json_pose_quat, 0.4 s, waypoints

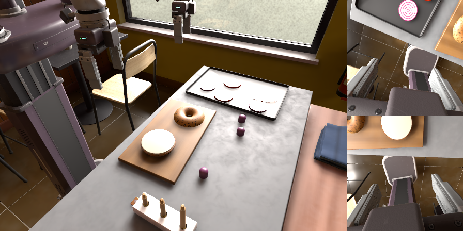R 330 -111 251, 0 0 -100, 0 -100 0, 94. L 414 269 226, 0 0 -100, 0 -100 0, 94. Base. Camera 661 -527 518, -27 72 -64, 95 32 -3
{"right": {"position": [0.330, -0.111, 0.251], "rotation": [0.001, -1.000, 0.000, 0.000], "gripper": 0.094}, "left": {"position": [0.414, 0.269, 0.226], "rotation": [0.001, -1.000, 0.000, 0.000], "gripper": 0.094}, "base": [0.000, 0.000, 0.000]}

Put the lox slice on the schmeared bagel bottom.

{"right": {"position": [0.333, -0.107, 0.251], "rotation": [-0.001, -1.000, 0.000, 0.001]}, "left": {"position": [0.417, 0.273, 0.224], "rotation": [-0.001, -1.000, 0.000, 0.001]}, "base": [0.045, 0.063, -0.168]}
